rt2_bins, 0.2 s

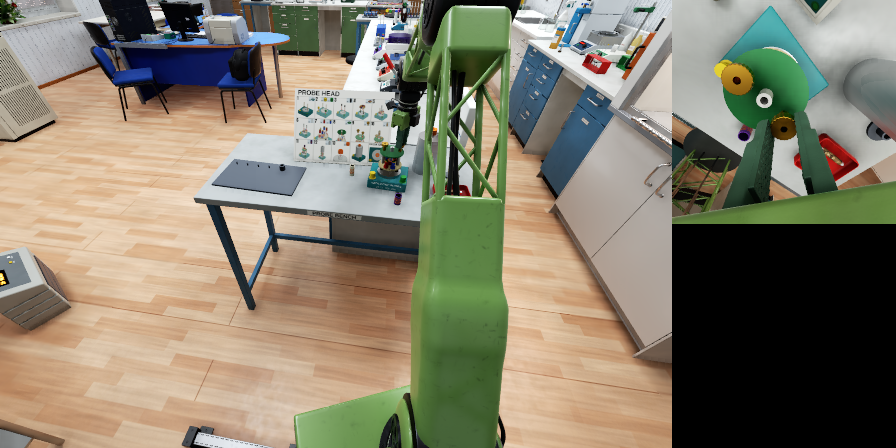R 905 -272 161, 0 0 -100, 60 -80 0, 23. Base. Camera 20 176 679, 71 -16 -69, -22 -97 0

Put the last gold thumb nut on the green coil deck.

0 128 128 128 128 128 67 212 128 128 128
